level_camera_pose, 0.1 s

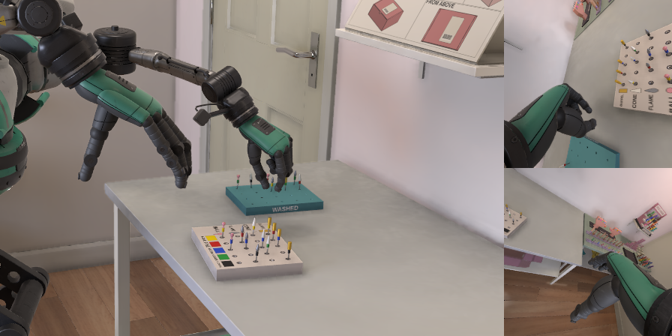R -135 321 996, 0 100 0, 100 0 7, 96, tips 15 -12 123, 21 106 124, 4 106 125, -13 107 122, -28 104 102. L 61 524 1589, 14 98 17, -84 3 54, 5, tips 15 -33 124, 16 -61 125, 7 -44 74, -9 -41 66, -21 -39 59. Camera 614, 1 30 96, 100 -4 0
R466580499500600500600500507096t500500500i500500500m500500500r500500500l500500500 L515631647514598517416503554005t500500500i500500500m500500500r500500500l500500500

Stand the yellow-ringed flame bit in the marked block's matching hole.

L516631662513598516417502555005t500499500i499500500r500501499
